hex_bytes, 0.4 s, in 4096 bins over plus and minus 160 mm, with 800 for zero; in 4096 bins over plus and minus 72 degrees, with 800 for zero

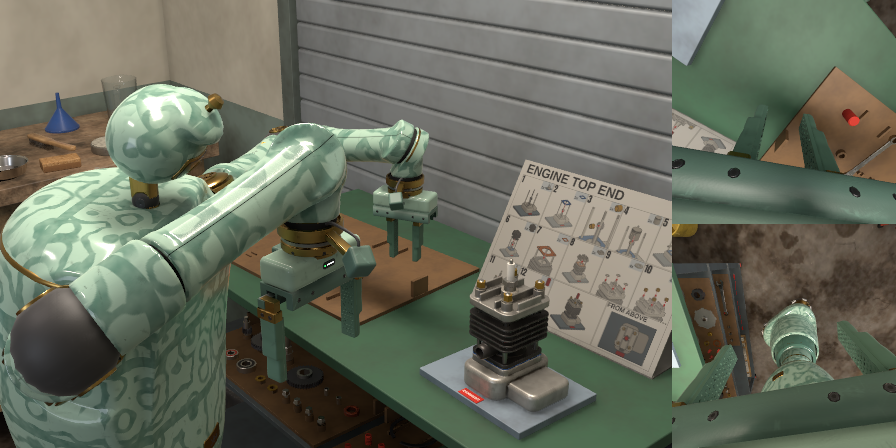R -37 488 841, 0 100 0, -65 0 -76, 110. L 111 675 1504, 0 100 -1, -88 1 47, 36. Base. Camera 833, -1 38 93, 100 3 0

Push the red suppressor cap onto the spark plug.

8008008008008008000006BEC9FAAD80D7FD580ACA800800800
